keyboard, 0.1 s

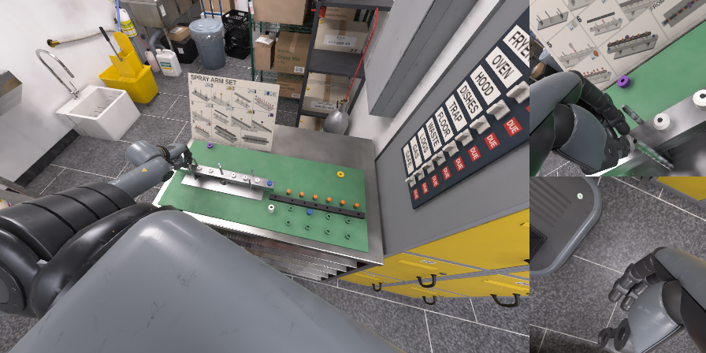R 272 919 -271, -40 63 -67, 31 78 54, 32, tips 17 23 124, 26 71 125, 6 71 124, -15 71 121. L -320 636 471, 4 100 5, -17 5 -98, 2, tips 17 -40 121, 24 -58 124, 6 -59 123, -13 -41 63. Base. Head 31 57. Camera 1619, 0 84 54, 100 0 0

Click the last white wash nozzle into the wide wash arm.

R> x1 L> r9 s1 z35 thumb 0 3 -1 index 0 -3 -1 middle 0 -2 -1 ring 0 0 1
